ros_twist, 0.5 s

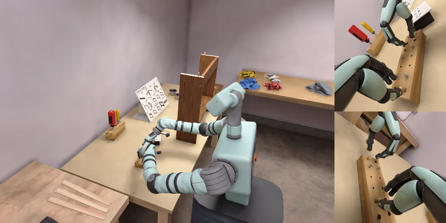R 607 -233 792, 9 12 -99, 60 78 15, 18, tips 13 24 104, 18 55 106, 3 54 105. L 594 -111 791, 13 -9 -99, -78 60 -16, 18, tips 13 -24 104, 18 -54 105, 4 -55 105. Base. Camera 19 944 1787, 32 -82 -47, -92 -38 4

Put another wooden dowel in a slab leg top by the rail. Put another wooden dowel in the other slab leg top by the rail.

right_twist: {linear: {x: -0.003, y: 0.001, z: -0.025}, angular: {x: 0.00, y: -0.01, z: 0.00}}
right_gripper: {position: 0.017}
right_thumb: {thumb_x: 0.000, thumb_y: 0.000, thumb_z: 0.000}
right_index: {index_x: 0.000, index_y: 0.000, index_z: 0.000}
right_middle: {middle_x: 0.000, middle_y: 0.000, middle_z: 0.000}
left_twist: {linear: {x: -0.009, y: -0.001, z: -0.025}, angular: {x: 0.00, y: 0.00, z: -0.02}}
left_gripper: {position: 0.018}
left_thumb: {thumb_x: 0.000, thumb_y: 0.000, thumb_z: 0.000}
left_index: {index_x: 0.000, index_y: 0.000, index_z: 0.000}
left_middle: {middle_x: 0.000, middle_y: 0.000, middle_z: 0.000}
cmd_vel: {linear: {x: 0.000, y: 0.000}, angular: {z: 0.000}}
